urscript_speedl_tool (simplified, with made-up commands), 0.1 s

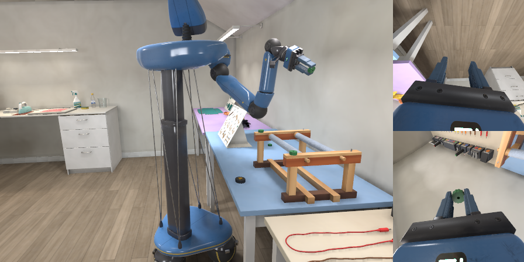R 479 0 1088, 51 48 -71, 3 82 57, 28. L -231 389 2147, -7 94 34, -99 -11 9, 52. Base. Camera 1371, -1 23 97, 100 3 0

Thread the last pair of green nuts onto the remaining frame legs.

right: speedl(in_tool([0.000, 0.000, 0.000, 0.00, 0.00, 0.00]), a=5)
right: rq_move(255)
left: speedl(in_tool([0.000, 0.000, 0.000, 0.00, 0.00, 0.00]), a=5)
left: rq_move(115)
set_base([-0.038, -0.049, -0.14])
